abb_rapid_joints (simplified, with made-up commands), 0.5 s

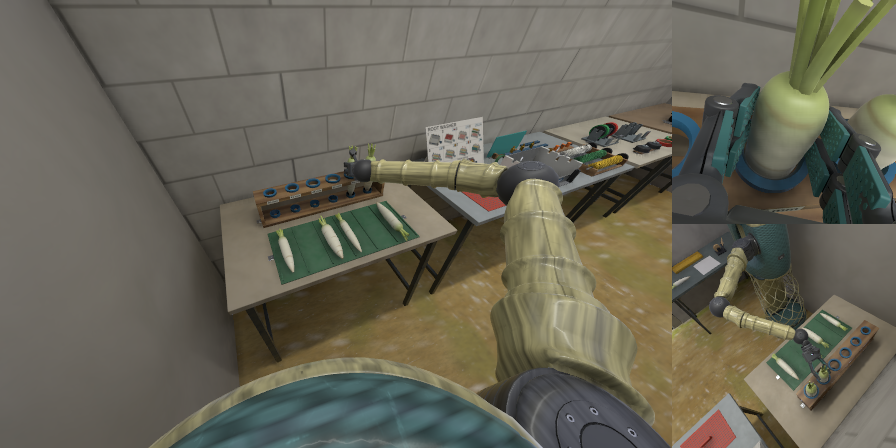R joints 91 49 73 87 22 43 87, 1031 -372 969, 89 -13 -44, -15 -99 0, 52. Torso joints 664. Camera 129 -24 1517, 69 -20 -69, -28 -96 0
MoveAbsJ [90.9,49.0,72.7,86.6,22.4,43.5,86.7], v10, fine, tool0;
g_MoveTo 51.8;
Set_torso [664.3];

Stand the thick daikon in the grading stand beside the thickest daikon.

MoveAbsJ [91.1,48.9,72.5,86.5,23.2,43.4,86.2], v10, fine, tool0;
g_MoveTo 70.0;
